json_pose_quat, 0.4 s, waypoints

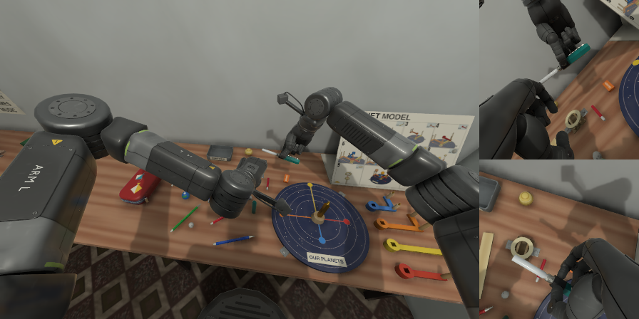R 566 -67 153, -45 36 -82, 84 -13 -52, 4, tips 18 33 107, 18 59 109, 7 45 63, -10 43 56, -21 42 51. L 464 13 140, 34 -1 -94, -90 28 -33, 16, tips 17 -26 106, 17 -71 108, 6 -43 74, -10 -40 66, -22 -39 60. Head 9 38. Camera 139 13 553, 70 12 -70, 15 -99 -2
{"right": {"position": [0.566, -0.067, 0.153], "rotation": [0.296, -0.748, -0.590, 0.068], "gripper": 0.004, "thumb": [0.018, 0.033, 0.107], "index": [0.018, 0.059, 0.109], "middle": [0.007, 0.045, 0.063], "ring": [-0.010, 0.043, 0.056], "little": [-0.021, 0.042, 0.051]}, "left": {"position": [0.464, 0.013, 0.140], "rotation": [0.134, -0.591, 0.788, -0.107], "gripper": 0.016, "thumb": [0.017, -0.026, 0.106], "index": [0.017, -0.071, 0.108], "middle": [0.006, -0.043, 0.074], "ring": [-0.010, -0.040, 0.066], "little": [-0.022, -0.039, 0.060]}, "head": [0.150, 0.658]}

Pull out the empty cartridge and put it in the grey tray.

{"right": {"gripper": 0.000, "thumb": [0.021, 0.058, 0.089], "index": [0.024, 0.036, 0.091]}, "left": {"position": [0.502, 0.017, 0.154], "rotation": [0.193, -0.577, 0.770, -0.194], "gripper": 0.014, "thumb": [0.017, -0.027, 0.106], "index": [0.017, -0.065, 0.107], "middle": [0.005, -0.043, 0.074], "ring": [-0.010, -0.040, 0.067], "little": [-0.021, -0.039, 0.060]}}
